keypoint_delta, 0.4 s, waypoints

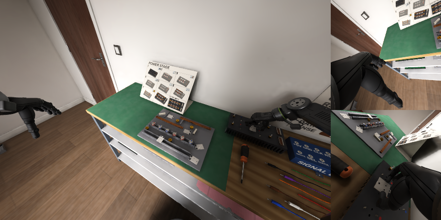R 473 466 390, -1 100 0, -86 -1 51, 15, tips 14 20 91, 14 57 91, 5 38 53, -9 36 47, -18 35 43. L -377 259 242, 0 100 0, 13 0 -99, 81, tips 13 10 103, 18 -89 104, 3 -90 105, -11 -90 102, -24 -88 86. Base. Camera 542, 0 65 76, 100 0 0

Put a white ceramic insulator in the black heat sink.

R501505500487499507513500492t500506497i501493497m500500500r500500500l500500500 L500500500 B500500500
